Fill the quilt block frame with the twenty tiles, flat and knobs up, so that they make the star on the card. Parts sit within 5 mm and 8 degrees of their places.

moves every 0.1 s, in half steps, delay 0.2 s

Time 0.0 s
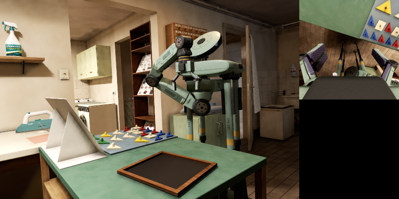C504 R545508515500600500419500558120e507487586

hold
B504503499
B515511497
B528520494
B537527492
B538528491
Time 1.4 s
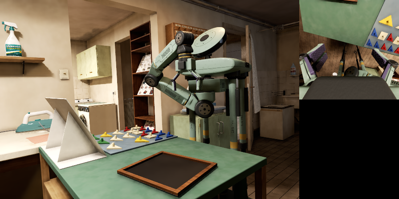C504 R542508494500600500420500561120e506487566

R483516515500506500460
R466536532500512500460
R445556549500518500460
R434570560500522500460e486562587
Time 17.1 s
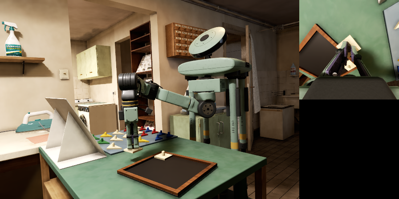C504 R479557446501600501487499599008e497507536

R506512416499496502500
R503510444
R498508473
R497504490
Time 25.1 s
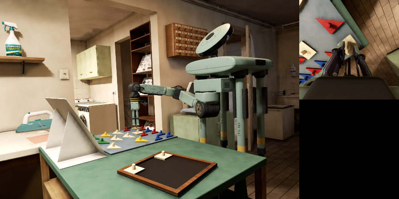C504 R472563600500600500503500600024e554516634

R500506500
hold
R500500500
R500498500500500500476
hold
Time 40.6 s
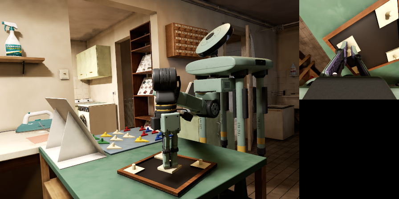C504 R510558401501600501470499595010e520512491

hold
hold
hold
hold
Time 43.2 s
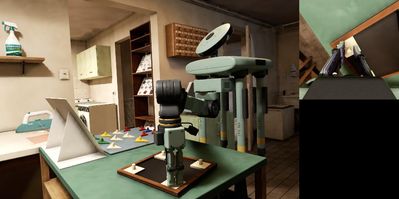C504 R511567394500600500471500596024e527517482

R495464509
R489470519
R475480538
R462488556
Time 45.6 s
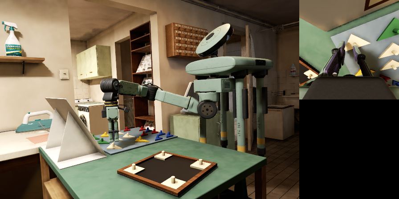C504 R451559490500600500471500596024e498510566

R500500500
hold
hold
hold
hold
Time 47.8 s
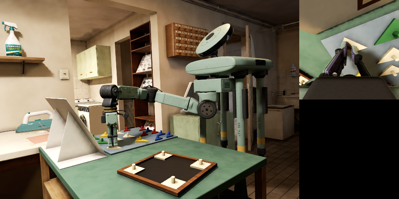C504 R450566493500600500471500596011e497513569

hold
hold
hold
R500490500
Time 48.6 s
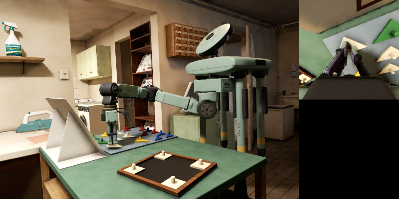C504 R450562493500600500472500596009e498512569

R543484454500526500500
R561490433500534500500
R578494416500542500500
R588498405500544500500e504472442
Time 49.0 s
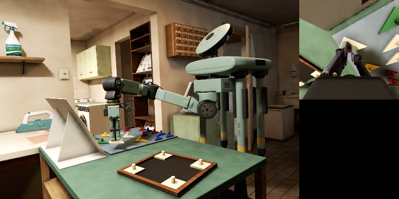C504 R456557485500600500486500599008e498508566

R589500403500544500500e501486434
R589500403498546499500e495508432
R592502402499546497500e499508423
R592500400498546499500
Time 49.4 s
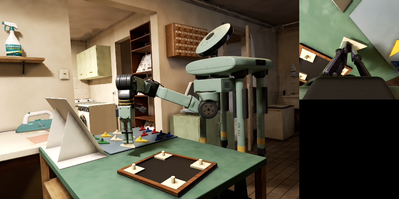C504 R474557465499600501518500598008e499504554

R590498401500546500500
R589500403500546500500e516504410
R592500402500546500500e518518404
R592500402498546499500e528510406
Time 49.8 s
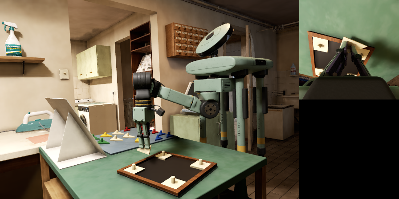C504 R494557445500600501550499587008e500504536

R592500402498546499500
R585500408499544502500
R581506413499540502500
R568510425497534501500
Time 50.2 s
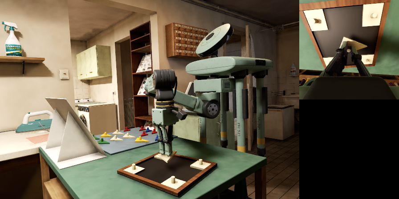C504 R513557424501600501575499566008e506505515

R551512444498526499500
R529508468498514499500
hold
R501502496
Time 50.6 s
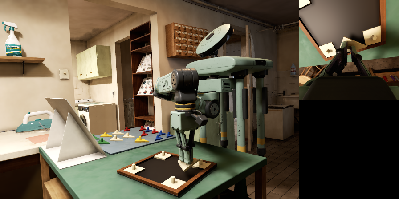C504 R526559409500600501588499547008e516506499

hold
R500500500500500500500
hold
hold
hold
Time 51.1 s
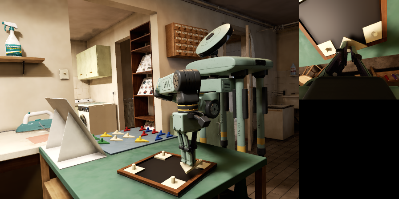C504 R527559408500600500589500546008e517507498

R502510501500504500500
R503520503500506500500
R501526503500506500500
R500524500
R500520500
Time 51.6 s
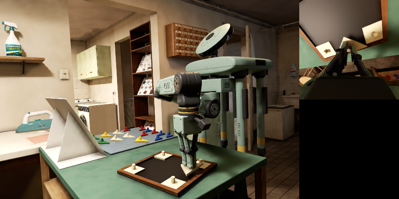C504 R527562409500600500590500544008e516507498

R500516500
R500512500
R503508499
hold
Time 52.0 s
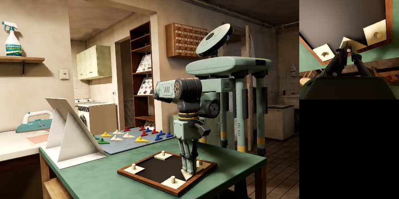C504 R527566409500600500590500543008e515509498

hold
hold
R500500500500500500515
hold
hold
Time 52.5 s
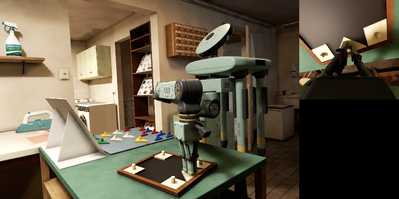C504 R528567409500600500590500543008e515509498

hold
hold
hold
R500498500
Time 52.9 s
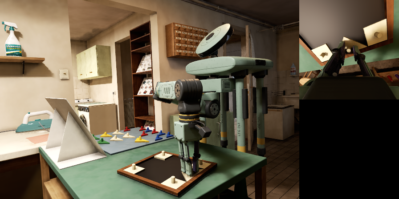C504 R528567409500600500590500543024e515509498

R500482500
R500466500
R495462509
R488470521
R478482541
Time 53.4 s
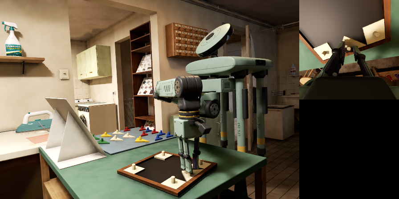C504 R528563409500600500590500543024e516508498

R470488564
R457494588e447500585
R448496607e441510602
R444500611e449508609
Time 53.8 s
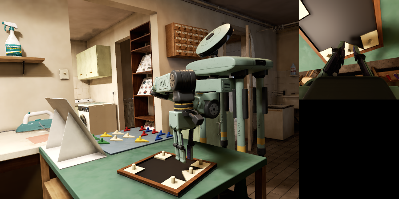C504 R523559417500600500590500543024e512504506

R443500613
R443500615
R443500615
R443500615
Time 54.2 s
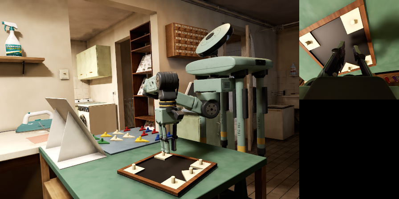C504 R511558443500600499590501543024e500505536

R444500611
R443500615
R443502615
R443500613
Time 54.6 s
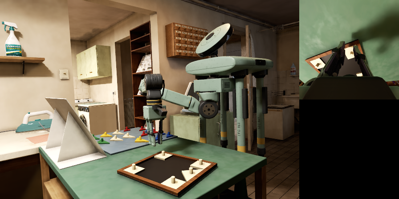C504 R499558467500600499590501543024e498506561

R443500613
R443500615
R445502614e535504590
R443500613e541498585
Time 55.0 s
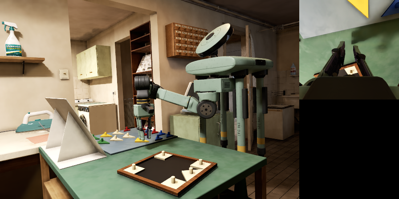C504 R488558488500600499590500543024e501508578

R444498611
R443500613
R445502610
R448504607
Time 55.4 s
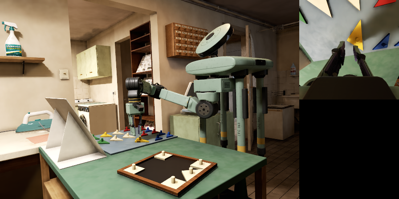C504 R475558516500600499590500543024e511511600

R452506595
R464510574
R475512550
R487508525
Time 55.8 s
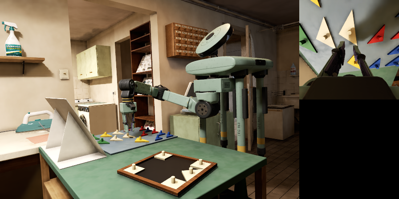C504 R466559535500600499590500543024e517514608

hold
hold
R500500500
hold
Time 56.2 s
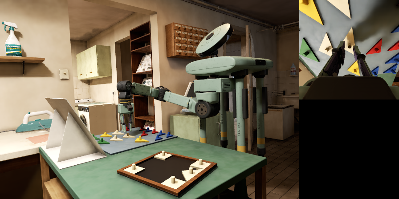C504 R462560542500600500590500543024e518515611

hold
hold
R502514501
R504526501
R504528501
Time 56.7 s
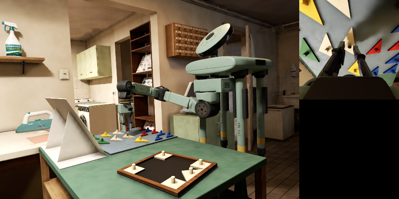C504 R462560542500600500590500543024e518515611

R502522501
R500512500
R500504500
hold
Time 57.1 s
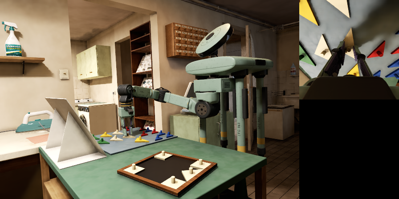C504 R463566542500600500590500543024e519518612

hold
R500500500500500500476
hold
hold
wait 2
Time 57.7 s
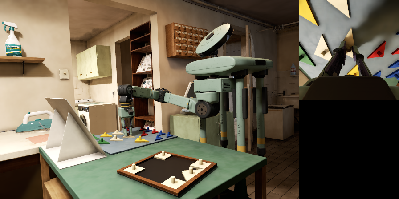C504 R463566542500600500590500543014e519518612

hold
hold
hold
R500490500
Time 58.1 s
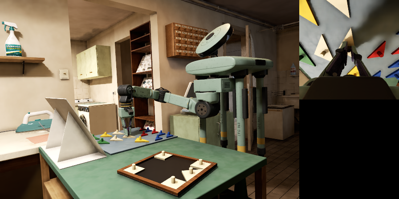C504 R463566542500600500590500543009e519518612

R500472500
R502462494
R507462486500498500500
R519474471
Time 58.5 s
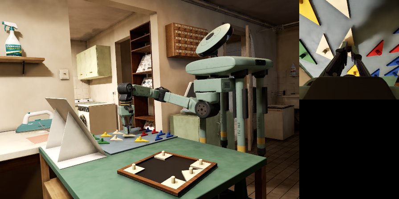C504 R463561542500600500590500543009e519516611

R531484452500496500500
R543490429500494500500
R557494408500494500500
R563498398500496500500
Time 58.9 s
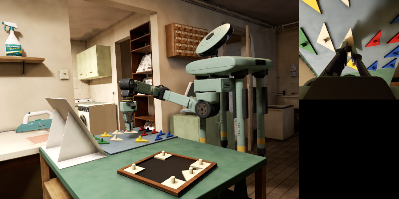C504 R468557535500600500589500545009e518513609

R564500396498496499500
R567500393499494497500
R567500395
R566500396498496499500
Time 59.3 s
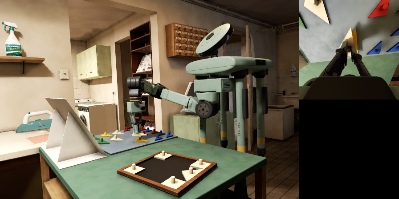C504 R481557513500600500588500548009e511510599

R565500394498494499500
R564500396498494499500
R567500395498496499500
R567500395498496499500e475502399
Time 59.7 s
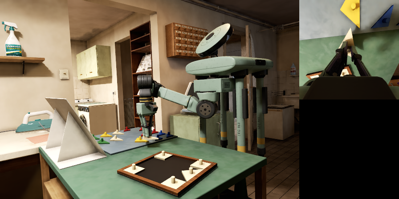C504 R495557491500600501586499552009e504506582

R564500396500494500500e476516391
R565500394e485512386
R567500395497496501500
R563502398497494501500
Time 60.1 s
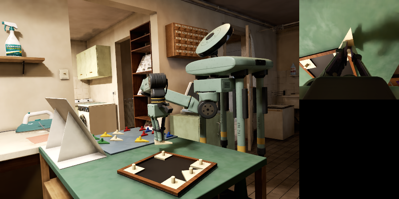C504 R509557468501600501584499555009e498506560

R559506403
R549508420498496499500
R537510441498496499500
R522508463497496501500
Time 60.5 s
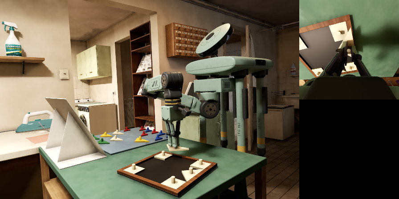C504 R522558447500600501582499557009e499505537

hold
hold
R499500502
hold
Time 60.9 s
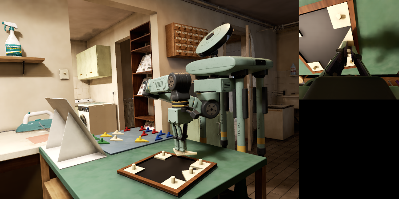C504 R526559441500600500581500559009e501506527

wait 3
R498510499500502500500
R500520500500504500500
R500526500500504500500
R500524500
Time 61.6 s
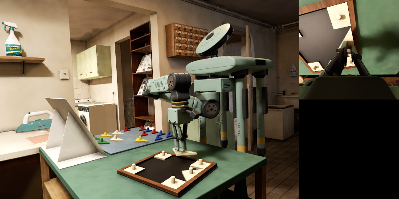C504 R525560441500600500581500559009e501506528

R500520500500502500500
R500516500
R500512500
R502508501
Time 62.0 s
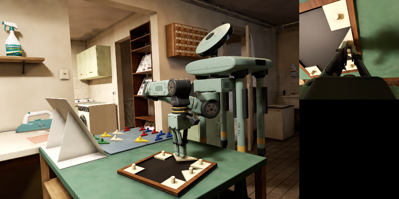C504 R525565441500600500582500557009e500508528

hold
hold
hold
R500500500500500500515
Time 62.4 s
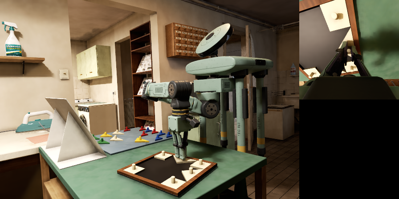C504 R526567441500600500583500556009e500509528

hold
hold
hold
hold
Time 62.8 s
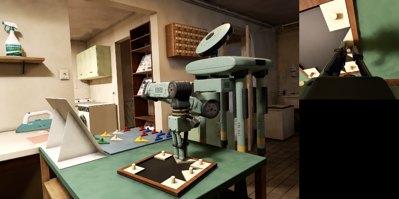C504 R526567441500600500583500556019e500509528

hold
R500498500
R500484500
R500468500
R495462509
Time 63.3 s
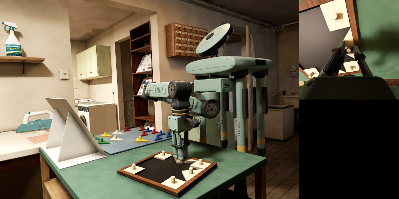C504 R526566441500600500583500556024e500509528

R486470520
R473480539
R459488559
R445494584
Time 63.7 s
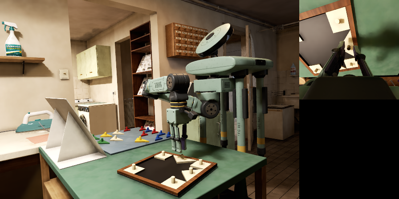C504 R524559444500600500583500556024e501506530

R435498602
R431500607
R428500608
R429500606
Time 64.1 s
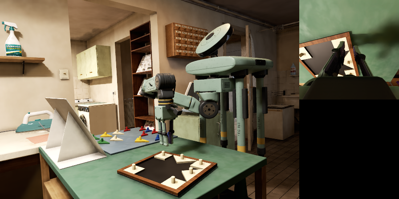C504 R512558462500600499583501556024e498506548

R428502608
R428500610
R428500610
R431500607
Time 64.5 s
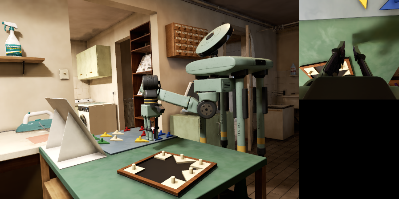C504 R497558485500600499583501556024e499509572

R431500607
R428500608
R428502610e540500566
R428502608e544484559
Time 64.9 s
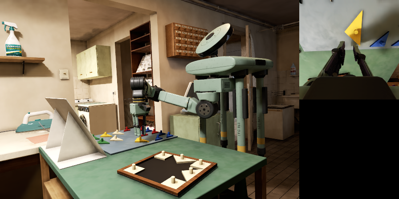C504 R482558508500600499582500557024e505514592

R429500606e540488549
R428498608
R431500607
R431500607
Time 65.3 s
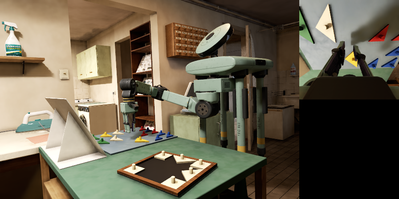C504 R467558531500600499582500557024e514513605

R429500606
R433504601
R438508592
R454512568
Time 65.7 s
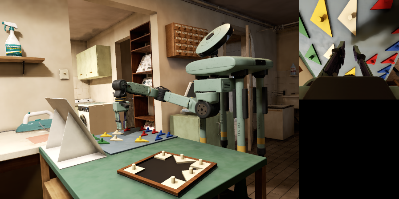C504 R452558554500600499583500556024e519516612

R468512546
R483506522
R493502506502500501500
hold
